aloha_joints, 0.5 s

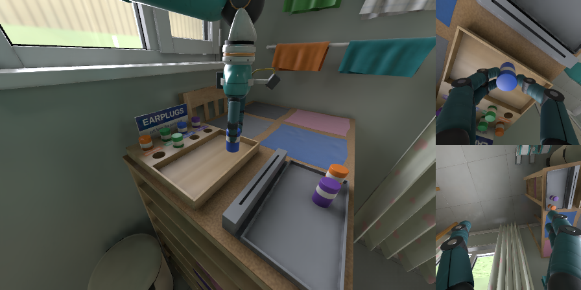R joints 118 74 -70 88 -64 114 137, 428 -270 465, 0 0 -100, 0 100 0, 126, tips 0 -75 146, 12 74 147, -12 74 147. L joints 79 74 -77 112 -91 77 -89, 421 266 119, 0 0 -100, -81 -58 0, 26, tips 0 21 145, 12 -21 146, -12 -23 146. Torso joints 481. Base. Head 46 31. Camera 171 64 278, 59 61 -52, 72 -70 0
[1.378, 1.285, -1.343, 1.953, -1.595, 1.339, -1.547, 0.21, 0.000, 0.021, 0.145, 0.012, -0.021, 0.146, -0.012, -0.023, 0.146, 2.055, 1.290, -1.227, 1.540, -1.119, 1.988, 2.388, 1.00, 0.000, -0.075, 0.146, 0.012, 0.074, 0.147, -0.012, 0.074, 0.147, 0.481, 0.000, 0.000, 0.000, 0.799, 0.550]

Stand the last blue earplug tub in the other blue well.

[1.327, 1.474, -1.363, 1.869, -1.535, 1.272, -2.140, 0.09, 0.000, 0.011, 0.142, 0.012, -0.014, 0.144, -0.012, -0.016, 0.144, 2.061, 1.292, -1.225, 1.542, -1.118, 1.991, 2.391, 1.00, 0.000, -0.075, 0.146, 0.012, 0.074, 0.147, -0.012, 0.074, 0.147, 0.480, 0.000, 0.000, 0.000, 0.799, 0.550]
